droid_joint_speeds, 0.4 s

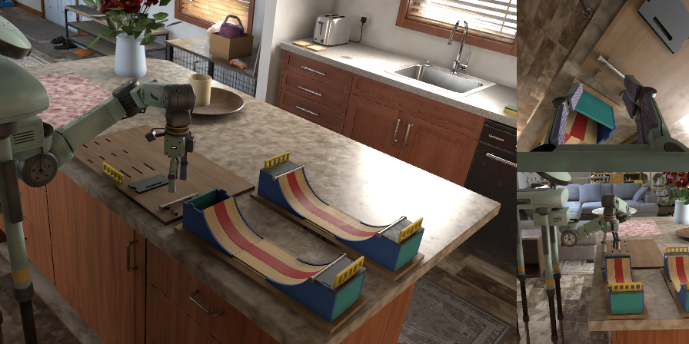R joints -4 111 65 103 62 107 123, 478 -343 118, 0 0 -100, 78 62 0, 68. Torso joints 609. Base. Camera -341 -1360 837, 67 58 -46, 69 -71 10

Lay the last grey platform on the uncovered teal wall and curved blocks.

[-0.49, 0.00, -0.05, 0.35, -0.10, -0.14, -0.57, 0.43, -0.001, 0.000, 0.000, 0.000]
